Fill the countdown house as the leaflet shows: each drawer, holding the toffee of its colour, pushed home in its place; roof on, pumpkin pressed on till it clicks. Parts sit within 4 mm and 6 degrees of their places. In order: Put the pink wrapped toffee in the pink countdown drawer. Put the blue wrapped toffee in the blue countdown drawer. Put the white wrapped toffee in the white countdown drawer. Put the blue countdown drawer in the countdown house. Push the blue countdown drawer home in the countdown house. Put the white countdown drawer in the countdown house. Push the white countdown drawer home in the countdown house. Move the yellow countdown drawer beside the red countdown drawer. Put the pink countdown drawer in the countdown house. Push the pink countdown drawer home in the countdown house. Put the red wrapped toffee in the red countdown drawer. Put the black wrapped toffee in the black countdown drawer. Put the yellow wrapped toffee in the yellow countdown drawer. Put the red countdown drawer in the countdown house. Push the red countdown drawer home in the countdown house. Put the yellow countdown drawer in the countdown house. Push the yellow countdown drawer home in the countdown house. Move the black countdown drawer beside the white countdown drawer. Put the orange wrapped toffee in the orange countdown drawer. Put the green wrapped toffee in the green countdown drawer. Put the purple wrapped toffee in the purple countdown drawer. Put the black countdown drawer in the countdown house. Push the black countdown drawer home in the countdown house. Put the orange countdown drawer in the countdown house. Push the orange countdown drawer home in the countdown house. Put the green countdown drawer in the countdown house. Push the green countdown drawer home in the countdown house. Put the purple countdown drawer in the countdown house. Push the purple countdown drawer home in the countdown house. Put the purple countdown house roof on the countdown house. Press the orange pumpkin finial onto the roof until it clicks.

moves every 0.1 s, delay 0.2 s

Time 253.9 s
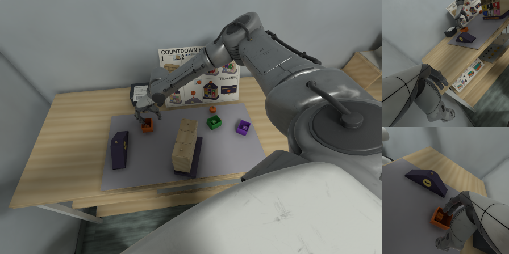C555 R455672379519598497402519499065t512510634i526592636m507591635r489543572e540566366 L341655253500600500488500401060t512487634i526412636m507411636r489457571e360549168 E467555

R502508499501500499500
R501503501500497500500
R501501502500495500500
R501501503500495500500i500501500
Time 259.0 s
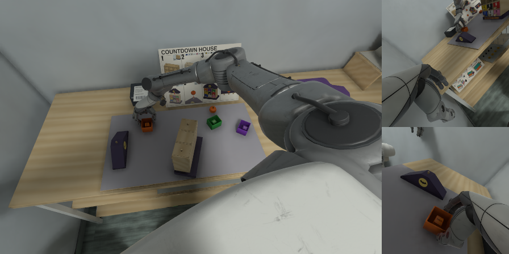C555 R447682384502598482401500488045t514520634i526580635m506581635r489543566e532584360 L341655253500600500488500401060t512487634i526412636m507411636r489457571e360549167 E467555

Rt501523495i499489498r500501497
Rt501523495r500501497
Rt501523495r500501498
Rt501523495r500501498
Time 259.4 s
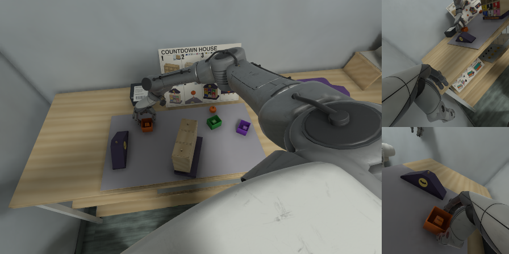C555 R446682384502598482401500488045t514520634i526580635m507581635r489544563e532584360 L341655253500600500488500401060t512487634i526412636m507411636r489457571e360549167 E467555

R501496500t501523495r500502499
R501490500499500500500t501523495
R502484498499499500500t501523495
R504479497499496500500t501523495
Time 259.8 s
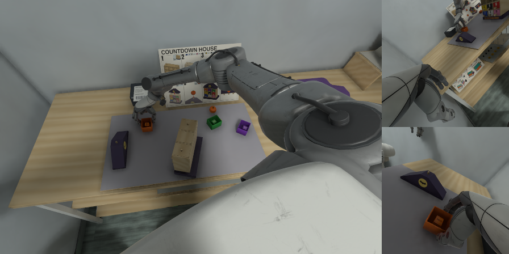C555 R446681384502598482401500488045t514520634i526580635m507581635r489546561e532584360 L341655253500600500488500401060t512487634i526412636m507411636r489457571e360549167 E467555

R508477494498490500500t501523495
R513478488499483500500t501523495e503491504
R518479483499476500500t501523495e502491503
R521478480499470500500t501523495e500492502
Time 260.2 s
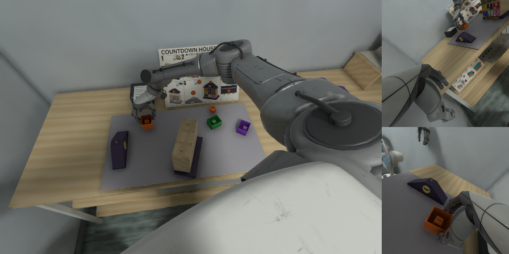C555 R448672382505598481403500477045t514520634i526580635m507581635r489547560e535580362 L341655253500600500488500401060t512487634i526412636m507411636r489457571e360549167 E467555

R523477477499466500500t501523495e498492502
R525476475499464500500t501523495e497490503
R526475476499463499500t501523495e495487503
R525475476499463499500t501523495
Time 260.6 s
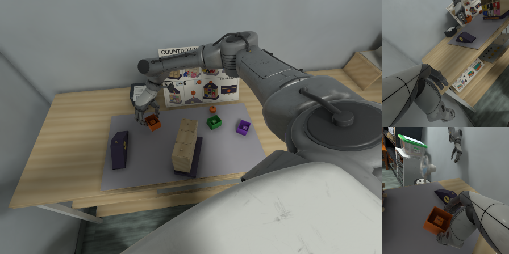C555 R458663373512598485423500436045t514520634i526580635m507581635r489547560e538575364 L341655253500600500488500401060t512487634i526412636m507411636r489457571e360549167 E467555

R524477476499465499500t501523495
R523480478500469499500t501523495
R521485482499475498500t501523495
R519492487499482497500t500523495e495493501
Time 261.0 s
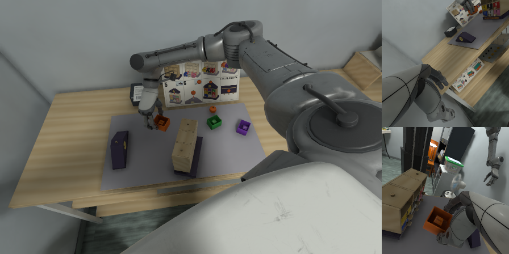C555 R468653363517598494466500406045t514520634i526580635m507581635r489547560e539568366 L341655253500600500488500401060t512487634i526412636m507411636r489457571e360549167 E467555

R516499491499489495500t500523495
R512505495498495493500t500523495
R508506497498498492500t500523495
R504504499499500493500t500523495
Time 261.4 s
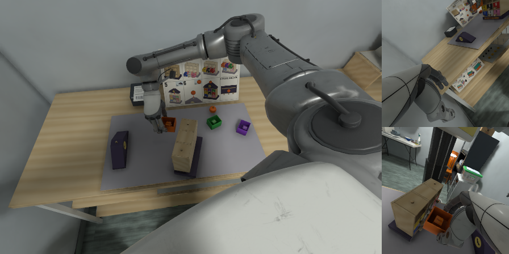C555 R475650358523597498489501401045t514520634i526580635m507581635r489547560e539565366 L341655253500600500488500401060t512487634i526412636m507411636r489457571e360549168 E467555

R502502499500500496500t500523495
R502501499500500498500t500523495
Rt500523495
Rt500523495
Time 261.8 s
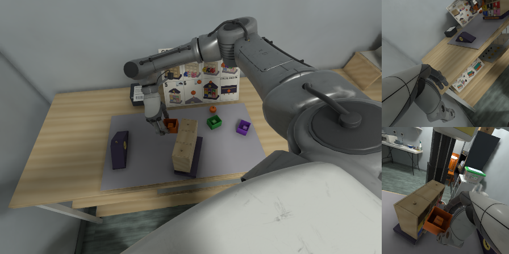C555 R477652358531595497490500401045t514520634i526580635m507581635r489547560e536567366 L341655253500600500488500401060t512487634i526412636m507411636r489457571e360549167 E467555

Rt500523495
Rt500523495
Rt500523495
R502499499t500523495
R505500499501500499500t500523495
R507500498501500498500t500523495
R507499498t500523495
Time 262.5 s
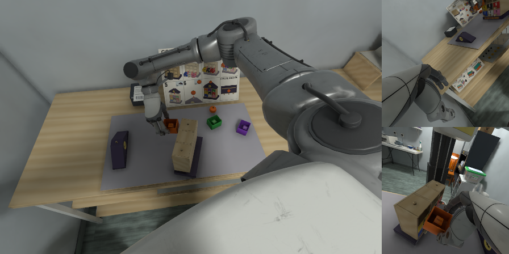C555 R477652358532595497490500401045t514520634i526580635m507581635r489547560e535567366 L341655253500600500488500401060t512487634i526412636m507411636r489457571e360549167 E467555

R505501498t500523495
R503504497t500523495
R503504497500501501500t500523495
R505500498500501502500t500523495
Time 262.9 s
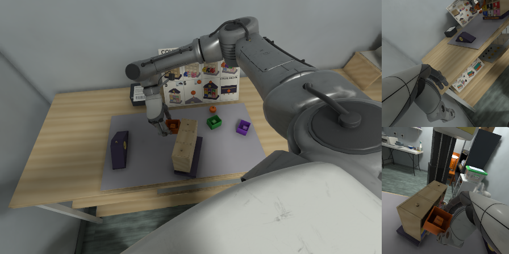C555 R479653357534594497490501401045t514520634i526580635m507581635r489547560e536567366 L341655253500600500488500401060t512487634i526412636m507411636r489457571e360549167 E467555

R508497499500501504500t500523495
R509496499500502505500t500524495
R510496499500503506500t500524495
R511496500501504506500t500524495
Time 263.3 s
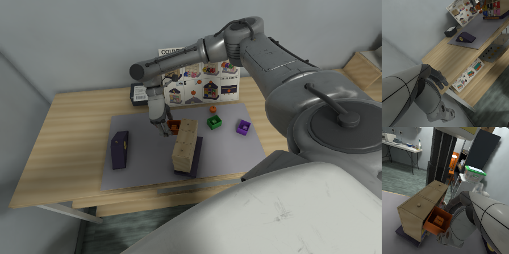C555 R481653356531595497488501401045t514520634i526580635m507580635r489547560e540567366 L341655253500600500488500401060t512487634i526412636m507411636r489457571e360549167 E467555

R511497500501504506500t500524495
R511497500501504505500t499524495
R508497500500503503500t499524495
R504498500t499524495
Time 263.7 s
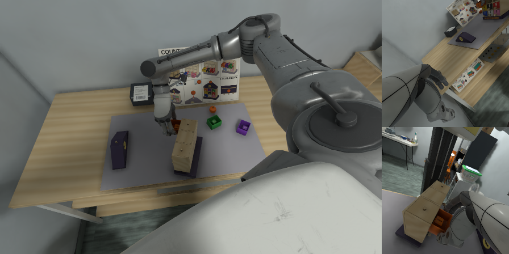C555 R484652356521598497483501402045t514519634i526580635m507580635r489547560e549565367 L341655253500600500488500401060t512487634i526412636m507411636r489457571e360549167 E467555

Rt499524495
Rt499524495
Rt499524495
Rt499524495
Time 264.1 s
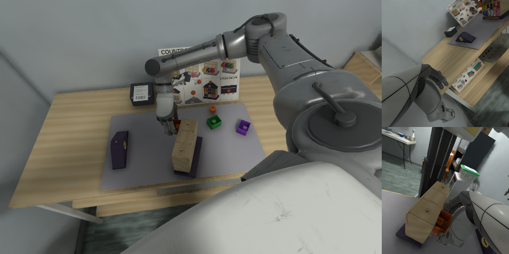C555 R486651356520598497481500402045t514520634i526580635m507580635r489547560e553564366 L341655253500600500488500401060t512487634i526412636m507411636r489457571e360549167 E467555

R502500500t499524495
Rt499524495e498499500
R502500500t499524495
Rt499524495
Rt499524495
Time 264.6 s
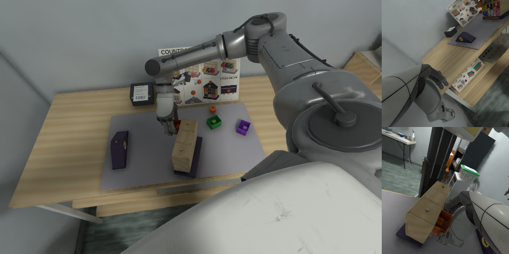C555 R486652357520598497481500402045t514520634i526580635m507580635r489547560e553564366 L341655253500600500488500401060t512487634i526412636m507411636r489457571e360549167 E467555

Rt499524495
R502500500t499518497i500492499m500492498
Rt500506499i500497499m500497499
Rt500499500i500501500m500501500
R502500499
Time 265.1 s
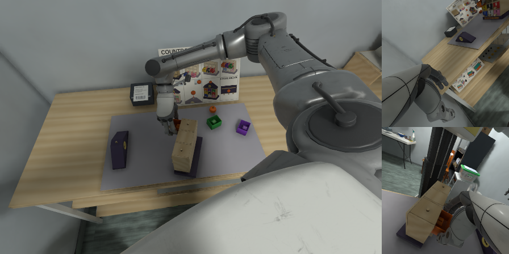C555 R486652357520598496481500402045t513519634i526580635m507581635r489547560e553564367 L341655253500600500488500401060t512487634i526412636m507411636r489457571e360549167 E467555

Rt500499500i500501500
R502500500i500501500m500501500
R499500500t500498500i500503500m500503500
R491499500499499496500t499494500i500506500m500507500r500499503
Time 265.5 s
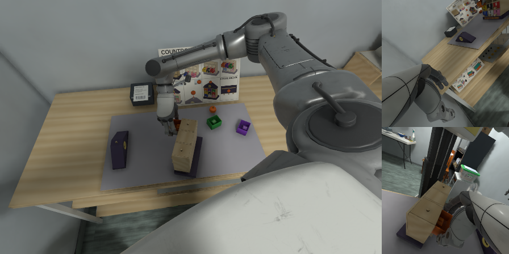C555 R486652357520598497481500402049t513517634i526582635m507582635r489547560e553564366 L341655253500600500488500401060t512487634i526412636m507411636r489457571e360549167 E467555

R482498502499498492500t499495500r500499506
R472497504498497488500t500497500m500504500
R468497506498497486500r500499506
R475497511499497488500r500498505e444505490
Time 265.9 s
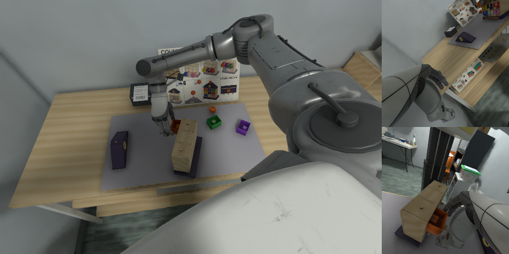C555 R481652358528596495483500402059t512513634i526588635m507589635r489546565e545566367 L341655253500600500488500401060t512487634i526412636m507411636r489457571e360549167 E467555

R488498516499498492500r500498504e458503491
R503498516500499496500
R513499512r500500501
R517499506
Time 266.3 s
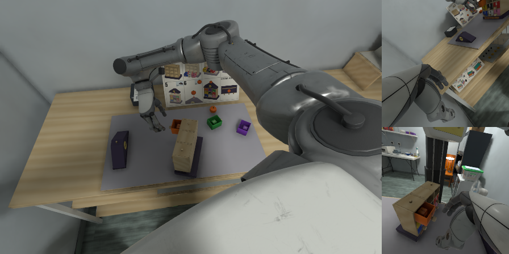C555 R473651363543590493486499401060t512512634i526588635m507589635r489544570e525568363 L341655253500600500488500401060t512487634i526412636m507411636r489457571e361549167 E467555

R516499500
R515499498
R516500496
R518500496
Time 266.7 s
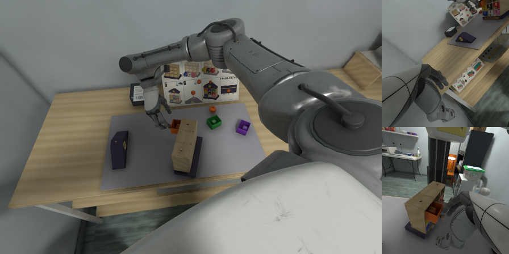C555 R478650365543590494486500401060t512512634i526588635m507589635r489544571e527567364 L341655253500600500488500401060t512487634i526412636m507411636r489457571e360549167 E467555

R519499497
R517499497
R513500498
R509500498
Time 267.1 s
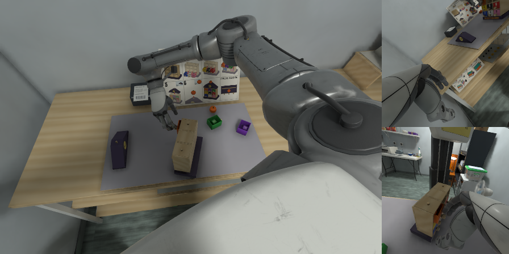C555 R485650364543590495486501401060t512512634i526588635m507589635r489544571e535566366 L341655253500600500488500401060t512487634i526412636m507411636r489457571e360549167 E467555

R505499499
R503499499
Ri500502500
hold
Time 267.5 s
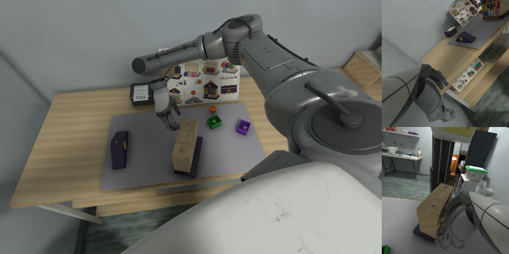C555 R488650364543590494486500401060t512512634i525587635m507589635r489544571e539566366 L341655253500600500488500401060t512487634i526412636m507411636r489457571e360549167 E467555

hold
R498499500
R493498501i502502501
R490493504500504500500i501501500
R493487507500510501500t500499500i500501500m500502500e497493501
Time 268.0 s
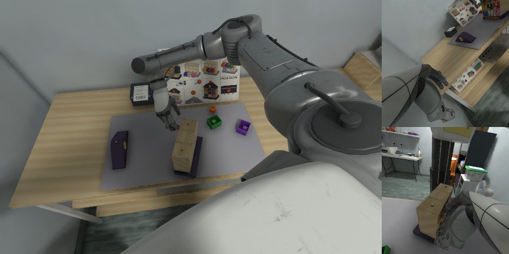C555 R488650364543590494486500401060t512512634i525589635m507589635r489544571e538566366 L341655253500600500488500401060t512487634i526412636m507411636r489457571e360549167 E467555

R504481509500518501500t500498500i499502500m500503500e517486503
R517477511500526501500e535484505
R525481511500531502500i500501500e548485503
R529487512501534502500t500499500
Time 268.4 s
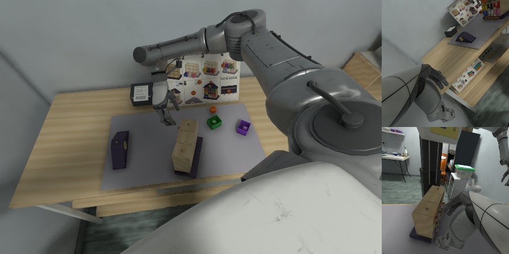C555 R487644367541590486466500406063t512511634i525591636m507591635r489544571e540563367 L341656253500600500488500401060t512487634i526412636m507411636r489457571e361549167 E467555

R531493512501535501500
R530498512500535501500
R530505511500535502500e551492488
R530511511501535502500e547491486
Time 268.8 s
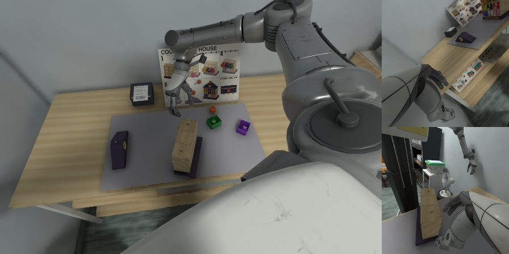C555 R497639371528591469425501434065t512510634i526591635m507592635r489544571e563556366 L341655253500600500488500401060t512487634i526412636m507411636r489457571e360549167 E467555

R531517511501535501500
R531522510501535501500
R531524510502535501500
R531524510502535500500
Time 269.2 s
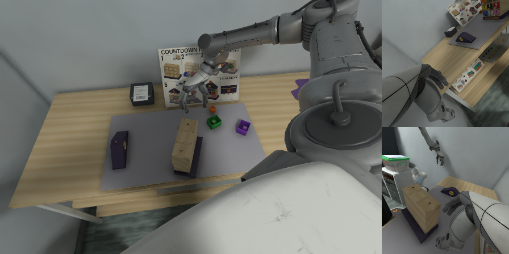C555 R509645376508592461402500481065t512510634i526591635m507592635r489544571e584552360 L341655253500600500488500401060t512487634i526412636m507411636r489457571e360549167 E467555

R530525509502535500500e526495485
R530525508502535500500e520493488
R530525508502535500500e514494491
R529525508502535500500
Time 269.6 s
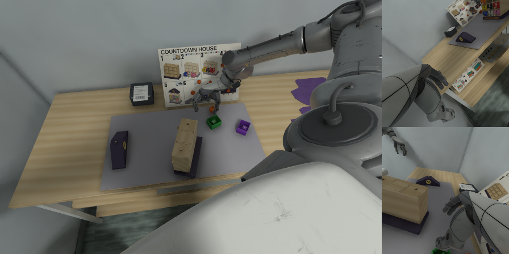C555 R520656381488593464406500534065t512510634i526591635m507592635r489544571e598551353 L340655253500600500488500401060t512487634i526412636m507411636r489457571e359549168 E467555

R527524507502533500500
R525522506501530499500
R519516504501522499500
R512509503501513499500
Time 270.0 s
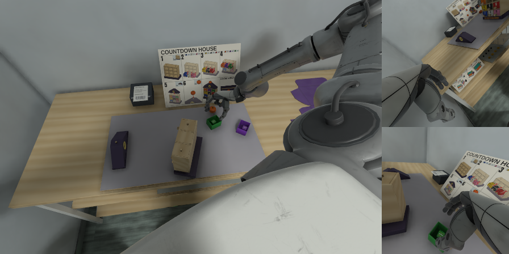C555 R531667385472593476434500575065t512510634i526591635m507592635r489544571e602548350 L340655253500600500488500401060t512487634i526412636m507411636r489457571e359549168 E467555

R507505501501507499500
hold
hold
R501500499
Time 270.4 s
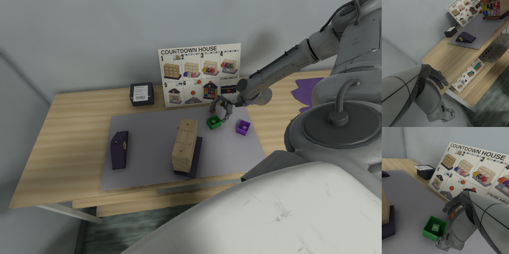C555 R536671387469593482449500586065t512510634i526591635m507592635r489544571e599548352 L340655253500600500488500401060t512487634i526412636m507411636r489457571e360549168 E467555

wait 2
R500499499500501500500
hold
R500503499
R500509499
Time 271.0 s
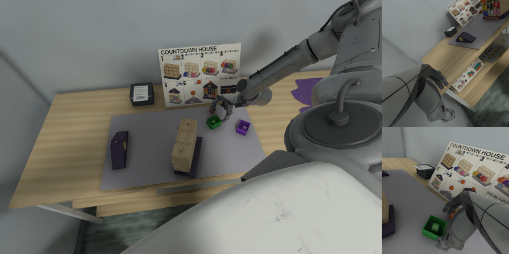C555 R536671387469594482450500586065t512510634i526591635m507592635r489544571e599547352 L340655253500600500488500401060t512487634i526412636m507411636r489457571e359549168 E467555

R500515499500501500500t501504500i500497500m500496500
R500521499t501506500i500495500m500495500
R501521499i500495500m500495500
R501515499501501500500t501505500i500495500m500495500
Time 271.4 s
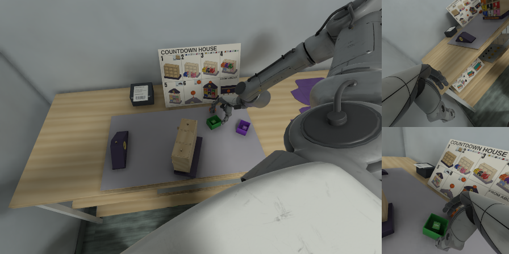C555 R536675387469593482450500587064t512511634i526591635m507591635r489544571e598551353 L340655253500600500488500401060t512487634i526412636m507411636r489457571e359549168 E467555

R501507499t501504500i500495500m500495500
R500502499i500495500m500495500
R500500500500500500500t500503500i500495500m500495500
Rt500499500i500495500m500495500
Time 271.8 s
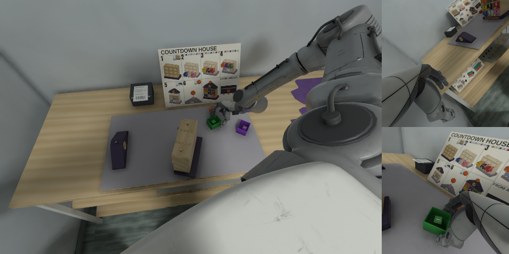C555 R536682386469594483451500587051t513518634i526584635m507585635r489544571e597557353 L340655253500600500488500401060t512487634i526412636m507411636r489457571e359549168 E467555

Rt500505500i500498500m500498500
R501499499t501514498i499495499m500495498r500500497
Rt502524495i499492498m499492497
Rt502524495i499490498m499491497r500500497
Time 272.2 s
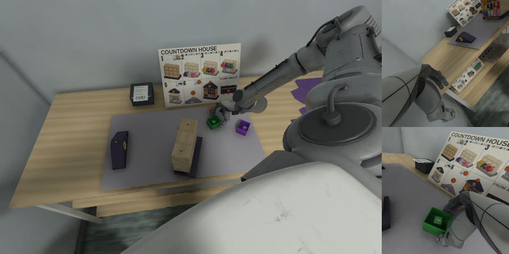C555 R535682387469594483451500587048t513517634i526580636m507581636r489544571e596557353 L340655253500600500488500401060t512487634i526412636m507411636r489457571e360549168 E467555

Rt502524495i499488498m499488497r500500497
Rt502523496r500500497
Rt501523495r500500497
R500499500t501523495r500501497
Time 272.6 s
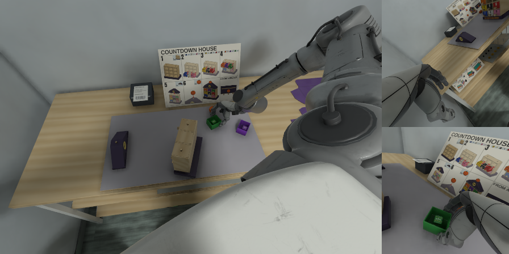C555 R536682387469594483451500587045t514520634i525581635m507581635r489544567e596557353 L340655253500600500488500401060t512487634i526412636m507411636r489457571e360549168 E467555

Rt501523495r500501497
R500499499t501523495r500501497
Rt501523495r500501497
Rt501523495
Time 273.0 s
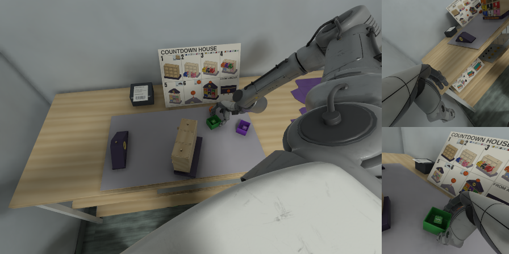C555 R535682387469594483451500587045t514520634i525581635m507581635r489545563e596557353 L340655253500600500488500401060t512487634i526412636m507411636r489457571e360549168 E467555

R501498499t501523495r500501499
R501493499t501523495
R500487500500500501500t501523495
R496481500499497502500t501523495
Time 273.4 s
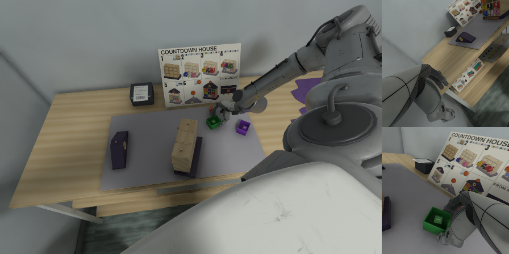C555 R535682387469594483451500587045t514520634i525581635m507581635r489546561e596557353 L340655253500600500488500401060t512487634i526412636m507411636r489457571e360549168 E467555

R489475500499493501500t501523495
R477472501499486501500t501523495m500489497
R465472501499478501500t501523495
R455469501500472500500t501523495
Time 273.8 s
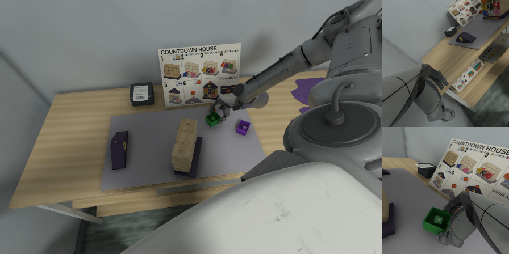C555 R533674387469593481447500585045t514520634i525581635m507581635r489546561e597551353 L340655253500600500488500401060t512487634i526412636m507411636r489457571e359549168 E467555

R449466500500468500500t501523495
R448464497500465500500t501523495
R449464493500465500500t501523495e476510512
R450462489500464500500t500523495e468507515
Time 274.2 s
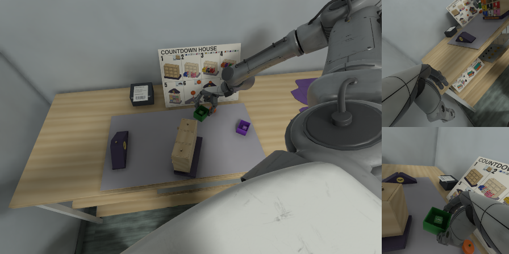C555 R514661387479593470418500557045t514520634i525581635m507581635r489546561e593548356 L340655253500600500488500401060t512487634i526412636m507411636r489457571e360549168 E467555

R452462485499463500500t500523495e459505517
R456467479499463500500t500523495e456504516
R459473474499463501500t500523495e453506514
R464484468499462500500t500523495e450510512
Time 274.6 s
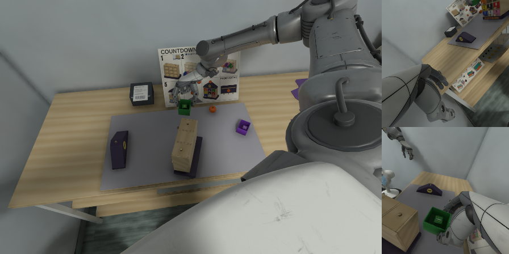C555 R494645382498593463400501506045t514520634i526581635m507581635r489546561e580550362 L341655253500600500488500401060t512487634i526412636m507411636r489457571e360549167 E467555

R469496462500462500500t500523495e446513510
R473506456500462500500t500523495e448516506
R477511452499463500500t500523495e446517503
R481514448499463500500t500523495e447515500
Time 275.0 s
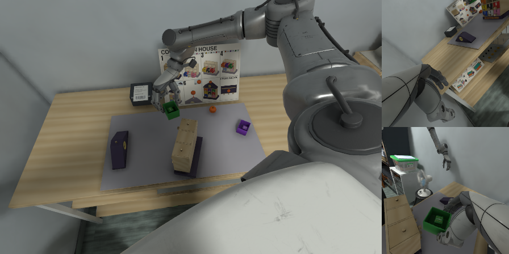C555 R478638369518593468413500451045t514520634i526581635m507581635r489546561e560553367 L341655253500600500488500401060t512487634i526412636m507411636r489457571e360549167 E467555

R485514446500464500500t500523495
R489513446500466499500t500523495
R492511450500469500500t500523495
R498510461500477500500t500523495
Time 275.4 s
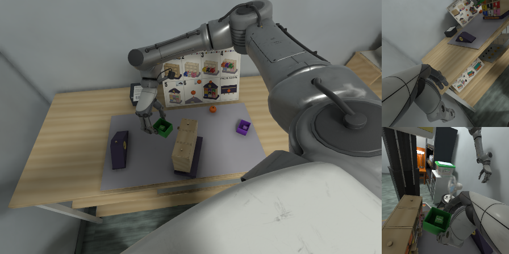C555 R470644348532593482452500412045t514520634i526581635m507581635r489546561e540559367 L341655253500600500488500401060t512487634i526412636m507411636r489457571e360549167 E467555

R504510473499485498500t500523495
R508510485499492495500t500523495e483506495
R508509493499497493500t500523495
R505506498499500493500t500523495
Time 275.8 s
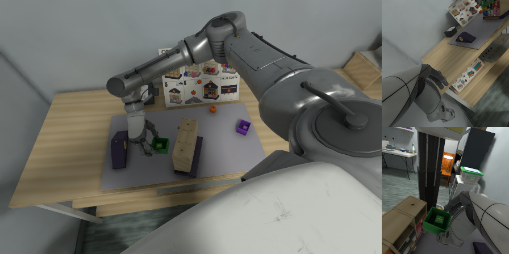C555 R469649332538592495487500401045t514520634i526581635m507581635r489546561e527564365 L341655253500600500488500401060t512487634i526412636m507411636r489457571e360549168 E467555

R503504499499500494500t500523495
Rt500523495
R502500499500500499500t500523495
Rt500523495
